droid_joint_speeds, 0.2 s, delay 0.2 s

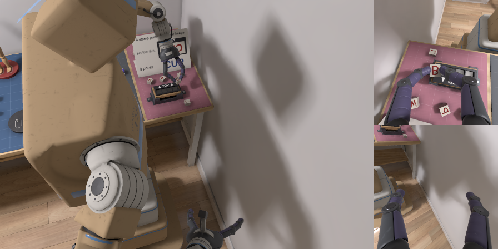R joints -53 48 48 141 -57 0 126, 254 -319 259, 55 53 -64, 82 -51 27, 126, tips 0 -74 146, 0 74 147. L joints 29 62 -48 78 -59 17 105, 348 358 104, 16 -60 -78, -97 -24 -1, 15, tips 0 15 145, 0 -16 146. Torso joints 644. Base. Camera 57 -499 1090, 22 51 -83, 95 -30 6

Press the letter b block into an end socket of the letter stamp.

[-0.01, -0.01, 0.01, 0.00, 0.00, 0.00, 0.00, 0.00, 0.000, 0.000, 0.000, 0.000, 0.000, 0.000, 0.24, -0.17, -0.25, -0.34, -0.22, 0.07, -0.46, 1.00, 0.000, 0.000, 0.000, 0.000, 0.000, 0.000, 0.000, 0.000, 0.000, 0.00]
